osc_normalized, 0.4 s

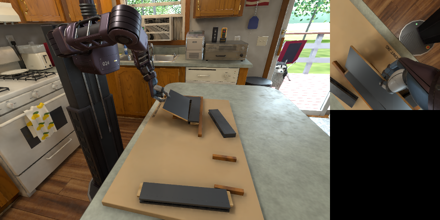R 410 45 93, 89 23 -40, -33 -28 -90, 1, tips 13 34 102, 19 49 104, 6 47 104, -8 36 47, -18 35 43. Base. Camera 730 -560 400, -43 77 -48, 88 47 -3

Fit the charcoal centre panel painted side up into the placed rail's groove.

[-0.010, -0.004, -0.125, 0.005, 0.049, -0.014, 1.00, 0.000, 0.000, 0.000, 0.000, 0.000, 0.000, 0.000, 0.000, 0.000, 0.000, 0.000, 0.000, 0.000, 0.000, 0.000, 0.000, 0.000, 0.000]
